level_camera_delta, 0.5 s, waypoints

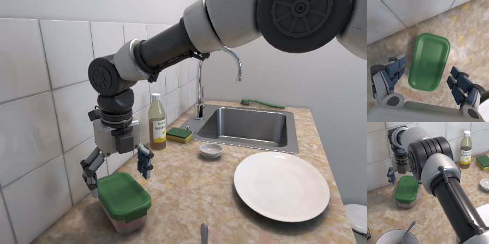R -151 331 519, -8 99 12, 82 0 58, 112. Camera 428, 0 34 94, 100 1 0

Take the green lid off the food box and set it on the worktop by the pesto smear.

R499536504500501500501
